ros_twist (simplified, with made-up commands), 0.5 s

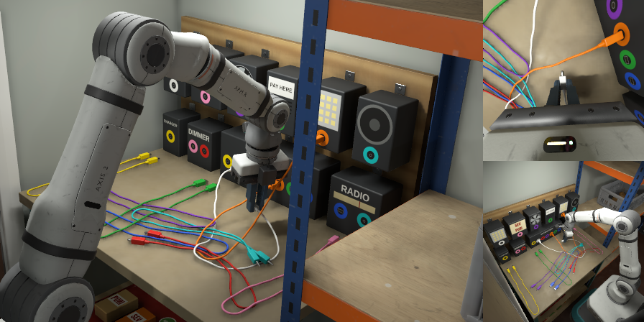R 581 65 53, 5 13 -99, 94 -35 0, 11. Camera -288 -744 667, 65 64 -40, 71 -70 4

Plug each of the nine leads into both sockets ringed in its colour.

twist: {linear: {x: -0.012, y: 0.016, z: 0.046}, angular: {x: 0.00, y: 0.00, z: 0.00}}
gripper: {position: 0.000}
